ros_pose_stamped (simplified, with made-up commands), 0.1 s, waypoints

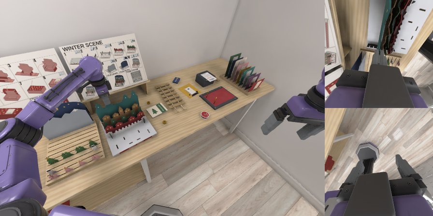R 400 -320 360, 0 0 -100, 0 -100 0, 94. L 572 386 208, 0 1 -100, -76 -65 0, 2. Base. Camera 129 12 702, 67 11 -74, 16 -99 0
right_pose: {position: {x: 0.4004, y: -0.3203, z: 0.3601}, orientation: {x: 1.000, y: -0.001, z: 0.002, w: 0.000}}
right_gripper: {position: 0.0940}
left_pose: {position: {x: 0.5716, y: 0.3856, z: 0.2082}, orientation: {x: -0.909, y: 0.418, z: 0.003, w: 0.002}}
left_gripper: {position: 0.0021}
base: {forward: 0.0000, left: 0.0000, turn_left: 0.000}

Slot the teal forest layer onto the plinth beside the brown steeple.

right_pose: {position: {x: 0.3992, y: -0.3205, z: 0.3609}, orientation: {x: 1.000, y: 0.000, z: 0.000, w: 0.000}}
left_pose: {position: {x: 0.5711, y: 0.3860, z: 0.2060}, orientation: {x: -0.908, y: 0.418, z: 0.002, w: 0.001}}
left_gripper: {position: 0.0003}
base: {forward: -0.0004, left: 0.0000, turn_left: -0.001}
